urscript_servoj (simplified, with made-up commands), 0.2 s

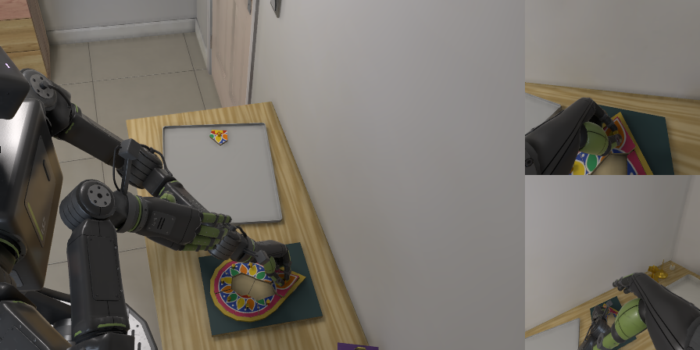R joints 105 48 -69 143 -112 91 -39, 387 -75 449, 33 66 -68, 87 -50 -6, 96, tips 15 -12 123, 21 106 124, 4 106 125, -13 107 122, -28 104 102. L joints 39 6 -58 72 -7 -69 111, 598 6 37, 34 -36 -87, -74 -67 -1, 0, tips 17 -37 125, 16 -58 125, 7 -44 64, -10 -42 58, -22 -42 52. Torso joints 394. Base. Camera 390 -673 1264, 12 63 -77, 99 -9 8
right: servoj([1.8258, 0.8394, -1.1972, 2.4915, -1.9546, 1.5893, -0.6779])
right: rq_move(0)
right: set_thumb([0.015, -0.012, 0.123])
right: set_index([0.021, 0.106, 0.124])
right: set_middle([0.004, 0.106, 0.125])
right: set_ring([-0.013, 0.107, 0.122])
right: set_little([-0.028, 0.104, 0.102])
left: servoj([0.6819, 0.1029, -1.0099, 1.2591, -0.1236, -1.2047, 1.9315])
left: rq_move(255)
left: set_thumb([0.017, -0.037, 0.125])
left: set_index([0.016, -0.058, 0.125])
left: set_middle([0.007, -0.044, 0.064])
left: set_ring([-0.010, -0.042, 0.058])
left: set_little([-0.022, -0.042, 0.052])
set_torso([0.394])
set_base([0.000, 0.000, 0.0000])

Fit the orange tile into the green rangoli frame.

right: servoj([1.8251, 0.8395, -1.1977, 2.4901, -1.9551, 1.5885, -0.6792])
left: servoj([0.6823, 0.1018, -1.0092, 1.2560, -0.1217, -1.2060, 1.9296])
left: set_thumb([0.017, -0.045, 0.123])
left: set_index([0.017, -0.050, 0.123])
left: set_ring([-0.011, -0.042, 0.057])
left: set_little([-0.021, -0.041, 0.053])
